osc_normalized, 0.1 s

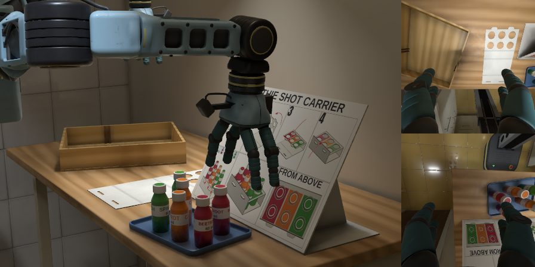R 372 -515 185, -3 8 -100, -6 99 9, 112, tips 19 -66 131, 19 66 131, -19 66 131, -19 -66 131. L 523 201 312, 0 0 -100, 0 -100 0, 112, tips 19 66 131, 19 -66 131, -19 -66 131, -19 66 131. Base. Camera -201 -1397 471, 48 85 -21, 87 -49 -3

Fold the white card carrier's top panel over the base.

[0.074, 0.195, -0.021, -0.028, -0.033, 0.095, -1.00, 0.000, 0.000, 0.000, 0.000, 0.000, 0.000, 0.000, 0.000, 0.000, 0.000, 0.000, 0.000, 0.000, 0.000, 0.000, 0.000, 0.000, 0.000, -1.00, 0.000, 0.000, 0.000, 0.000, 0.000, 0.000, 0.000, 0.000, 0.000, 0.000, 0.000, 0.000, 0.000, 0.000, 0.000]
